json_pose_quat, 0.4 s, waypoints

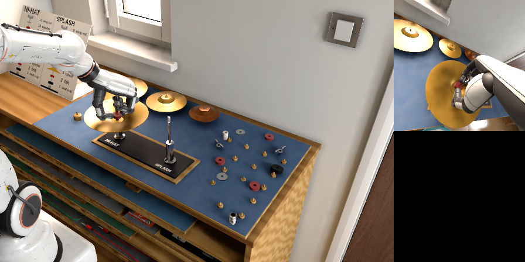R 503 104 105, -3 2 -100, 92 -39 -3, 9, tips 26 45 154, 25 88 156, 9 63 91, -14 60 81, -31 59 74. Base. Camera -180 -644 752, 68 45 -58, 56 -83 2
{"arm": {"position": [0.503, 0.104, 0.105], "rotation": [0.014, -0.833, -0.554, 0.006], "gripper": 0.009, "thumb": [0.026, 0.045, 0.154], "index": [0.025, 0.088, 0.156], "middle": [0.009, 0.063, 0.091], "ring": [-0.014, 0.060, 0.081], "little": [-0.031, 0.059, 0.074]}, "base": [0.000, 0.000, 0.000]}

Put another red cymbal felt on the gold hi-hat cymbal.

{"arm": {"position": [0.503, 0.104, 0.110], "gripper": 0.011, "thumb": [0.026, 0.044, 0.154], "index": [0.025, 0.090, 0.157], "middle": [0.009, 0.063, 0.092], "ring": [-0.015, 0.061, 0.081], "little": [-0.030, 0.059, 0.074]}}
